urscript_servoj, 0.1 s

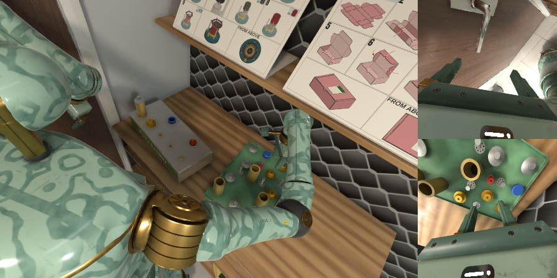R joints 53 53 -26 84 115 -141 -43, 510 -452 114, -1 0 -100, 95 32 -1, 47. L joints 159 20 -131 138 155 -108 103, 309 250 283, 2 67 -74, -25 -72 -65, 110. Torso joints 292. Base. Camera -32 -308 772, 63 15 -76, 32 -94 8
servoj([0.9255, 0.9176, -0.4578, 1.4652, 2.0004, -2.4533, -0.7525]) # right
rq_move(146) # right
servoj([2.7685, 0.3564, -2.2945, 2.4102, 2.7120, -1.8863, 1.8050]) # left
rq_move(0) # left
set_torso([0.292])
set_base([0.000, 0.000, 0.0000])

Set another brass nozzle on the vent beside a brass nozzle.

servoj([0.8894, 0.9048, -0.4298, 1.4528, 1.9400, -2.4176, -0.8004]) # right
set_base([0.000, 0.000, 0.0001])
